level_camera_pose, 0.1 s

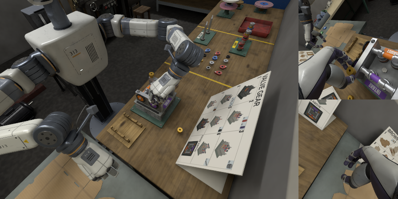R -170 521 111, 0 100 0, 83 0 -56, 24, tips 15 27 124, 23 66 126, 7 67 125, -9 40 66, -21 39 59. L 14 491 365, 0 100 0, 89 1 46, 24, tips 14 -27 124, 24 -69 126, 5 -62 124, -10 -43 56, -22 -41 51. Camera 657, -5 80 60, 100 6 0
R458630278500600500583500444024t500500500i500500500m500500500r500500500l500500500 L504623341500600500589501546024t500500500i500500500m500500500r500500500l500500500

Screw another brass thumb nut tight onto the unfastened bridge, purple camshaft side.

Rl500500499 L504623342500600500569500573023t500499500m501500500l501501501
